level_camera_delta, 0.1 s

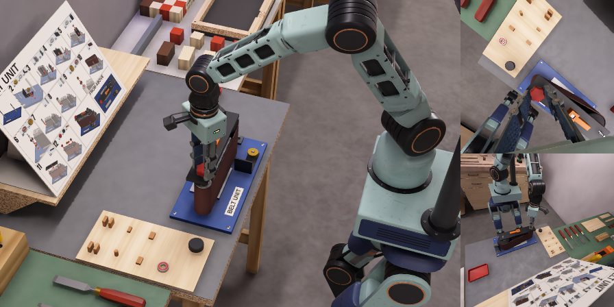R -23 1235 1190, 0 100 0, -60 0 80, 35. Base. Camera 1400, 2 71 71, 100 -3 0

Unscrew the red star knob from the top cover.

R500500500500439500487 B500500500
